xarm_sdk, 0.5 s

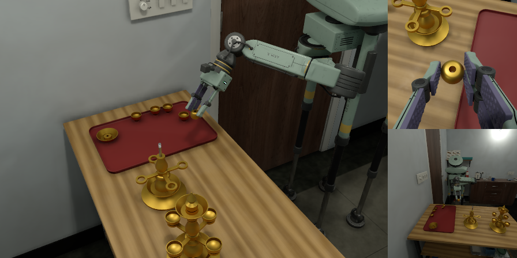R 768 165 189, 65 26 -71, 38 -93 0, 31. Base. Camera 1104 1181 915, -24 -76 -60, -95 32 -2
arm.set_servo_cartesian([768.1, 165.5, 188.8, 179.8, -44.4, 22.5])
arm.set_gripper_position(217)
base.move(0.0, 0.0, 0.0)

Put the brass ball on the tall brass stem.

arm.set_servo_cartesian([847.2, 242.3, 238.0, 180.1, -44.9, 23.6])
arm.set_gripper_position(131)
base.move(0.2, -0.1, 0.0)
